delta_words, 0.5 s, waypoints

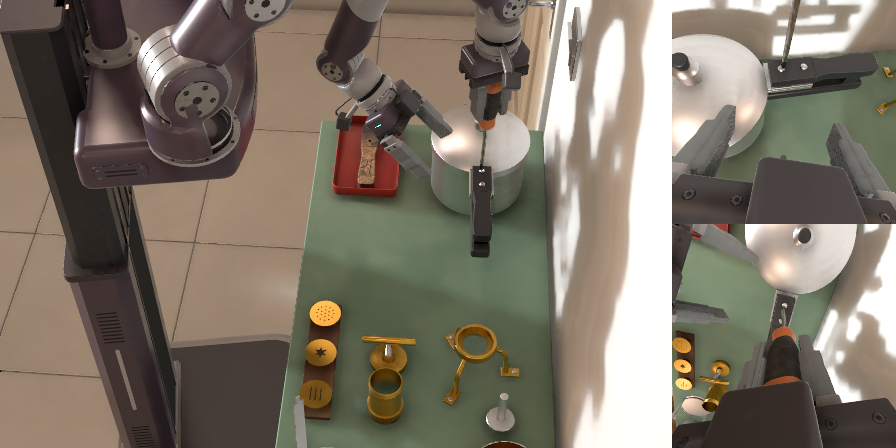R 215 1236 1294, -1 100 0, 94 1 34, 30. L 132 1358 1320, 68 67 -29, -39 1 -92, 93. Base. Camera 1534, -2 76 65, 100 2 0

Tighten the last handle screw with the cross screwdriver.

R right 1 down 8 ccw 30 close 9 L right 0 B500500500
